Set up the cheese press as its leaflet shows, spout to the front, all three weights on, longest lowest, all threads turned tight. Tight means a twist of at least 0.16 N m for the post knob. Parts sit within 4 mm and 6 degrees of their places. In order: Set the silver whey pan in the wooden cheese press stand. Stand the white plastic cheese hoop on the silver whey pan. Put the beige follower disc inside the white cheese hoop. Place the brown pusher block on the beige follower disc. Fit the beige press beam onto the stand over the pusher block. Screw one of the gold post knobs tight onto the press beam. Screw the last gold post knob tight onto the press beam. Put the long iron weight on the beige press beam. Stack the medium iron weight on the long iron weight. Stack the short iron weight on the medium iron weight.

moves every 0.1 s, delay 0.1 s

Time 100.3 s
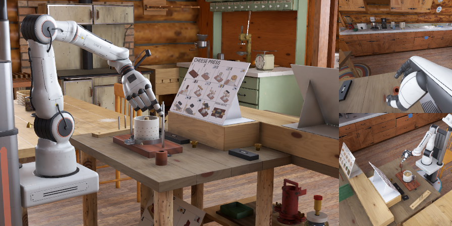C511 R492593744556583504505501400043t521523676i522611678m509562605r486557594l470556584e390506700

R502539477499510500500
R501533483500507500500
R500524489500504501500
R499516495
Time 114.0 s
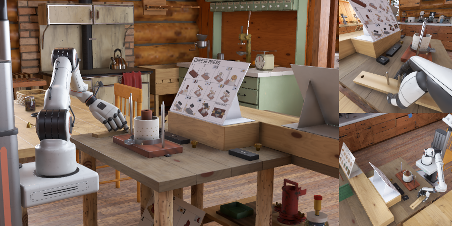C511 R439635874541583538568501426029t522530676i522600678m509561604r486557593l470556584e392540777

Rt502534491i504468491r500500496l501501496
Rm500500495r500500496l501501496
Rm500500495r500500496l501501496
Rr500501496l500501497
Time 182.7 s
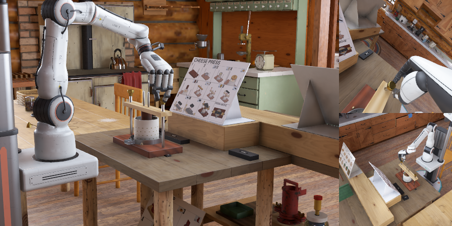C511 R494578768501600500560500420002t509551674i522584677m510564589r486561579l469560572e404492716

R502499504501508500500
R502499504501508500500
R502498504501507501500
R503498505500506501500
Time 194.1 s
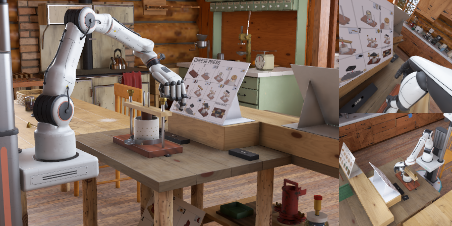C511 R506598814509599508574499433043t521522677i521611678m509562606r486557594l470555584e421504747

R512538548507516493500
R511536544506513494500
R509531536505509496500
R507524526503505497500
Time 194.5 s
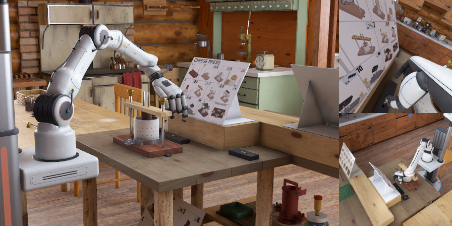C511 R512614834520597513557499418043t521522677i521611678m509562606r486557594l470555584e429522766

R505517515502502498500
R503512506
hold
hold
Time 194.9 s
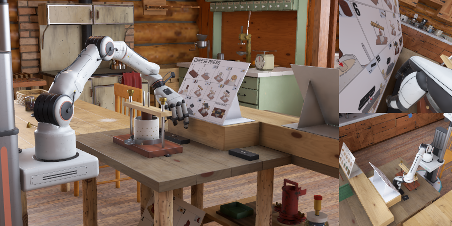C511 R513621840522597513554499416043t521522677i521611678m509562606r486557594l470555584e430528770

hold
hold
R500505499
R500511499
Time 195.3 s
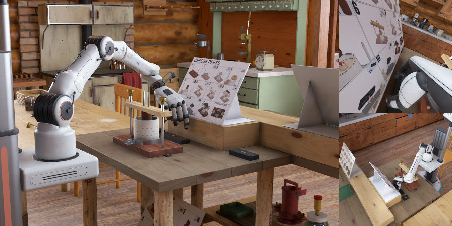C511 R513621840522596514554500416043t521522677i521611678m509562606r486557594l470555584e430528770

R500516498
R500517498501500501500
R500516498
R500514499
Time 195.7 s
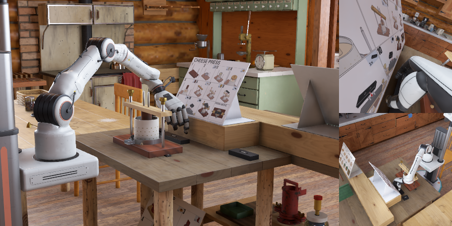C511 R514629840521597514554501416043t521522677i521611678m509562606r486557594l470555584e431530772

R499509499
R499506499
R500503499
R500502499
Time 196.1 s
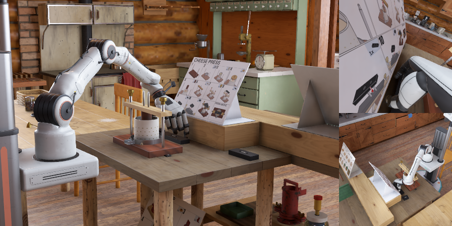C511 R513633840521597515554501416043t521522677i521611678m509562606r486557594l470555584e432532772

R498500497500501500500
R496499495500504500500
R495498494500508500500
R495499493500510500500
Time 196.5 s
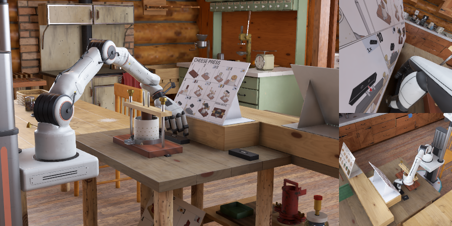C511 R513633839522597514551501414043t521522677i522611678m509562606r486557594l470555584e432532773

R494500492500511500500i499500500
R493500493500512500500
R493500494500513500500
R493500494500512501500i498500500
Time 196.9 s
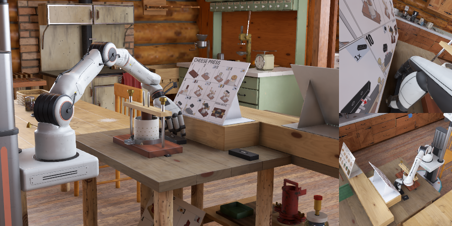C511 R511633837525596510536501407043t521522677i522611678m509562606r486557594l470555584e433536775

R493500493500512501500
R494500494500512500500
R495500495500509500500
R496499497500506501500
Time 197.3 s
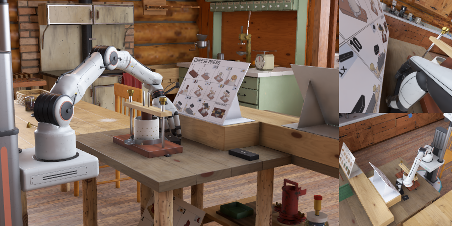C511 R508633835526596506519501402043t521522677i521611678m509562606r486557594l470555584e434539776

R500498498500504501500
R504496500
R503492500i499500499
R501487499
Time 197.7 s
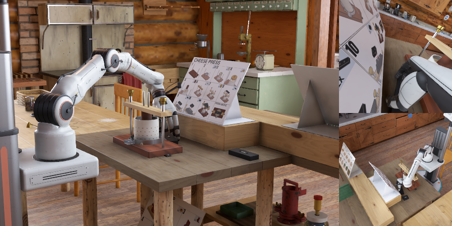C511 R509632835525597504516500401043t521522677i520611678m509562606r486557594l470555584e435541777

R500483499i501500500
R501483499
R501489499
hold
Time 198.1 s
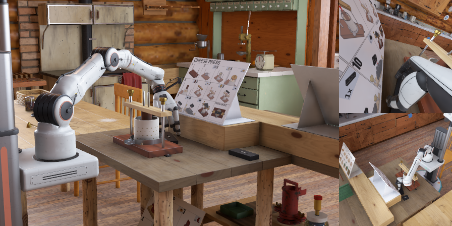C511 R509626835525597505516501401043t521522677i521611678m509562606r486557594l470555584e434539776

R500499499
hold
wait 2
R499490499
R499478498
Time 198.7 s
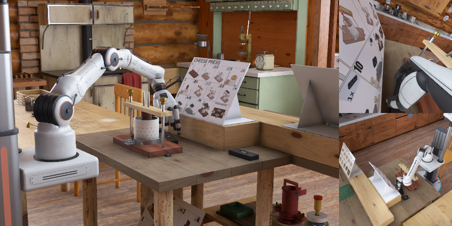C511 R509626835525597504516500401043t521522677i521611678m509562606r486557594l470555584e434539776

R499464498
R500457498
R500458499
R500466499
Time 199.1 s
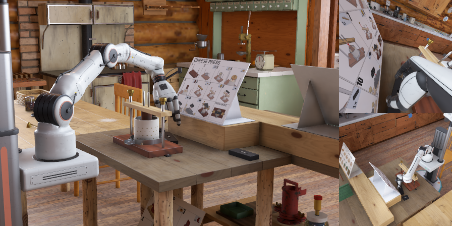C511 R509610835525597505516501401043t521522677i521611678m509562606r486557594l470555584e433534773

R500477499
R500485498
R500492498
hold
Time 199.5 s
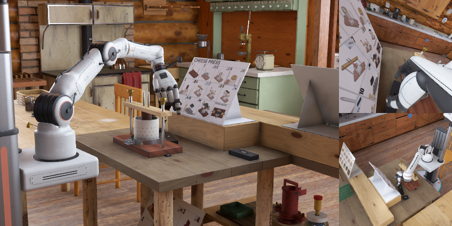C511 R509601835525597505516501401043t521522677i521611678m509562606r486557594l470555584e432533773

hold
hold
Ri500501500
Rt500496501i501506501m499500506r500499501
Rt500485502i503517502m498506530r500496516l502497507
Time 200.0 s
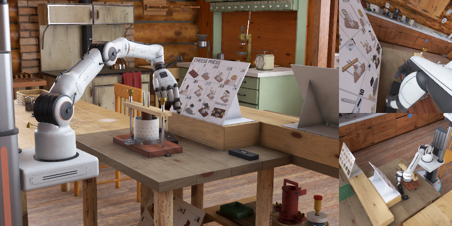C511 R509601835525597505516501401045t521521677i522613678m509561607r486557594l470555584e432533773

Rt500474501i506529500m497537560r498510552l501501537
Rt501471498i504527498m498572562r494561575l496534565
Rt501478496i503515498m499570537r496592557l488583554
Rt500488497i503508498m500547510r499578522l489587521
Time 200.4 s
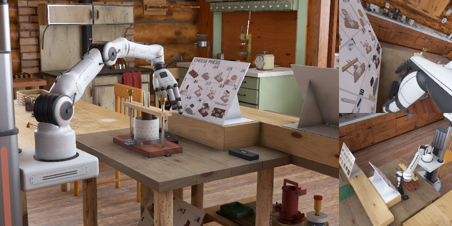C511 R509601835525597505516501401125t522489676i527644678m506626678r480611673l465591652e432533773

Ri503504499m500523500r502531500l495553495
Rr501511498l500518493
Rl501505497
hold
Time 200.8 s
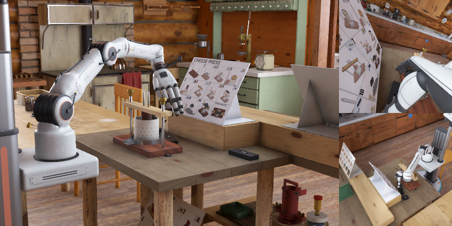C511 R509601835525597505516501401136t521484675i530648677m506649678r482647673l461643648e432533773

hold
R496490498500497500500t500511502i500491501m500496500r500496500l500496502
R492481497500492501500t500516502i500486501m500490500r500490500l500491504
R490473497500484502500t500516501i500486501m500488500r500489500l500489505
